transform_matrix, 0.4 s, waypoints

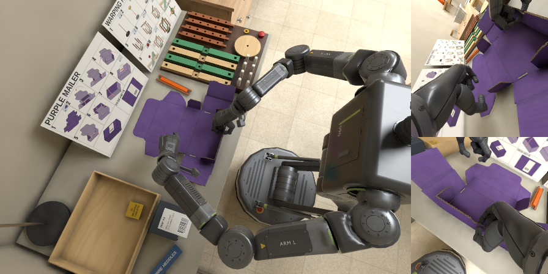R 428 -23 39, -21 32 -93, 97 17 -16, 0, tips 19 36 105, 20 50 106, 7 46 62, -11 44 56, -22 42 51. L 615 112 84, 31 -7 -95, -9 99 -10, 18, tips 17 -24 106, 17 -71 107, 6 -43 75, -10 -40 66, -21 -39 60. Base. Camera 400 316 999, 9 -30 -95, -95 -30 0
right matrix: -0.103 0.972 -0.210 0.428 0.934 0.167 0.316 -0.023 0.342 -0.163 -0.925 0.039; gripper: 0.000; thumb: 0.019 0.036 0.105; index: 0.020 0.050 0.106; middle: 0.007 0.046 0.062; ring: -0.011 0.044 0.056; little: -0.022 0.042 0.051
left matrix: -0.946 -0.090 0.311 0.615 -0.117 0.991 -0.071 0.112 -0.302 -0.104 -0.948 0.084; gripper: 0.018; thumb: 0.017 -0.024 0.106; index: 0.017 -0.071 0.107; middle: 0.006 -0.043 0.075; ring: -0.010 -0.040 0.066; little: -0.021 -0.039 0.060
base: 0.000 0.000 0.000

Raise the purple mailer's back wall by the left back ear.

right matrix: -0.098 0.972 -0.215 0.427 0.936 0.164 0.313 -0.024 0.339 -0.171 -0.925 0.031; thumb: 0.020 0.057 0.093; index: 0.023 0.034 0.094; middle: 0.007 0.045 0.063; ring: -0.010 0.043 0.057; little: -0.021 0.042 0.051
left matrix: -0.948 -0.063 0.311 0.617 -0.087 0.994 -0.061 0.113 -0.306 -0.085 -0.948 0.079; gripper: 0.019; ring: -0.011 -0.040 0.066; little: -0.021 -0.039 0.059
